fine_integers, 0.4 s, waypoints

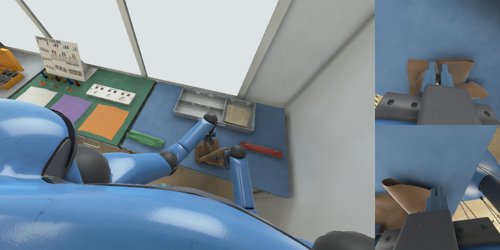R 383 -131 54, 5 1 -100, -90 -42 -5, 2. L 512 22 57, 1 -1 -100, 24 -97 1, 12. Base. Camera 95 20 897, 49 15 -86, 29 -96 0
38328,-13113,5424,-26227,16664,-661,156,51220,2176,5658,31118,3815,105,1157,0,0,0

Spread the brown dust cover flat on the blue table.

38355,-13135,5347,-26201,16715,-599,275,51177,2365,6128,31117,3903,94,696,-17,33,2
